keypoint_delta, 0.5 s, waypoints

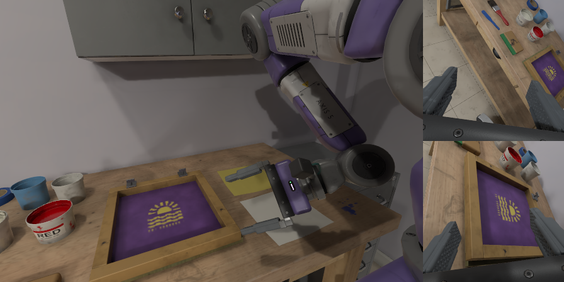R 48 254 334, -89 42 16, -23 -72 65, 94. L -62 -15 -191, -63 63 46, 36 -28 89, 94. Camera 1264, -1 33 94, 100 4 0

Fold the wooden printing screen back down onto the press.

R500496503499498494499499494 L500500500
